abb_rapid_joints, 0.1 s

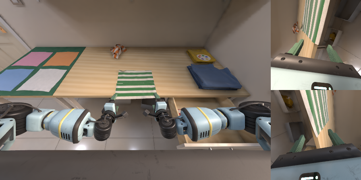R joints 89 37 -109 123 -15 -84 16, 494 -124 811, 90 7 -42, 43 0 90, 80. L joints 88 37 -108 125 -15 -86 15, 485 123 811, 90 -7 -43, -43 0 -90, 80. Torso joints 405. Base. Head 0 52. Camera 189 0 1304, 62 0 -78, 0 -100 0
T_ROB_R: MoveAbsJ [89.3,37.4,-109.1,123.2,-14.8,-84.0,16.0], vmax, fine, tool0;
T_ROB_R: g_MoveTo 80.2;
T_ROB_L: MoveAbsJ [88.1,37.4,-108.3,124.5,-14.9,-85.5,15.2], vmax, fine, tool0;
T_ROB_L: g_MoveTo 80.4;
Set_torso [405.3];
Set_base [0.0,0.0,0.0];
Set_head [0.0,51.5];

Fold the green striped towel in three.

T_ROB_R: MoveAbsJ [87.7,36.1,-110.5,118.8,-20.0,-82.8,18.6], vmax, fine, tool0;
T_ROB_L: MoveAbsJ [86.1,36.3,-109.4,120.2,-20.4,-84.2,17.3], vmax, fine, tool0;
